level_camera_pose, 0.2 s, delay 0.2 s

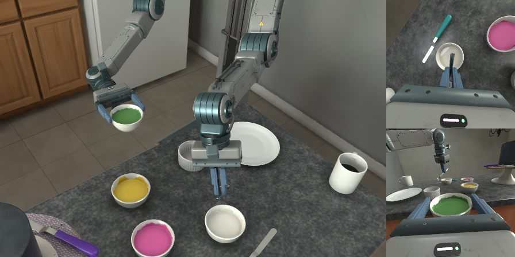R -160 730 876, 56 2 -83, -83 0 -56, 101. L 112 695 563, 17 93 -33, -96 23 16, 6. Camera 815, 4 67 75, 100 -7 0
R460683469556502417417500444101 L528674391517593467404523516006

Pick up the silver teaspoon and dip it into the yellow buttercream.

R460682469556502417417500444092 L518671392518591462402512482000
